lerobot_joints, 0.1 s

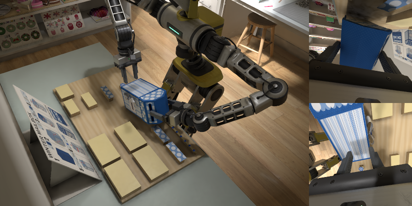R joints 127 10 -117 102 -52 56 -18, 374 43 198, 0 19 -98, 100 3 1, 42. L joints 112 96 -141 120 -17 45 69, 327 217 135, 24 -93 -28, 97 23 6, 100. Torso joints 381. Base. Camera 854 924 1018, -41 -59 -70, -83 56 2
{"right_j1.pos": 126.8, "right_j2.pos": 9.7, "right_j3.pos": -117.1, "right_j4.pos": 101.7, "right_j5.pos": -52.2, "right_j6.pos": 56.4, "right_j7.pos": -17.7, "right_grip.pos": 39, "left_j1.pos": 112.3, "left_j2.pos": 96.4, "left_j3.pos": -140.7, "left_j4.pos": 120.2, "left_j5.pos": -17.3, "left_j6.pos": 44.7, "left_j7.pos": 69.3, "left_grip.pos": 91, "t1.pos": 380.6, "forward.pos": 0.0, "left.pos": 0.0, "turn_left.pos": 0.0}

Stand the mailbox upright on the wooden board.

{"right_j1.pos": 130.9, "right_j2.pos": 10.5, "right_j3.pos": -124.4, "right_j4.pos": 103.2, "right_j5.pos": -47.5, "right_j6.pos": 53.7, "right_j7.pos": 1.4, "right_grip.pos": 39, "left_j1.pos": 112.2, "left_j2.pos": 97.7, "left_j3.pos": -137.4, "left_j4.pos": 121.9, "left_j5.pos": -21.8, "left_j6.pos": 44.6, "left_j7.pos": 75.2, "left_grip.pos": 84, "t1.pos": 380.2, "forward.pos": 0.0, "left.pos": 0.0, "turn_left.pos": 0.0}
